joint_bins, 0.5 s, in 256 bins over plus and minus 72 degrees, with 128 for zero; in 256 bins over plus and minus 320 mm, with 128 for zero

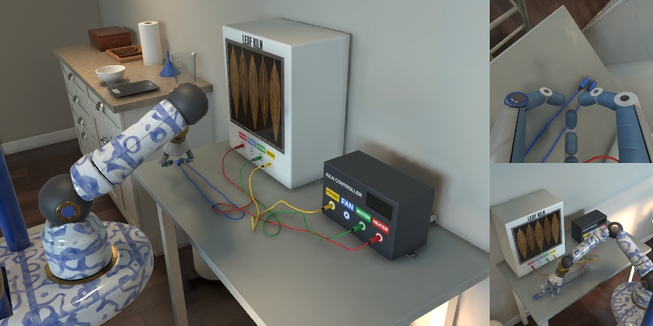R joints 6 60 63 102 115 -26 -115, 461 424 51, 10 56 -82, 93 23 27, 22, tips 0 -19 133, 16 10 133, -17 9 133. Torso joints 537. Base. Camera -9 -946 758, 42 78 -46, 87 -50 -5

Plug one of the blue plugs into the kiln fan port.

116 135 118 119 120 133 134 40 128 128 128 128 128 128 128 128 128 128 128 128 128
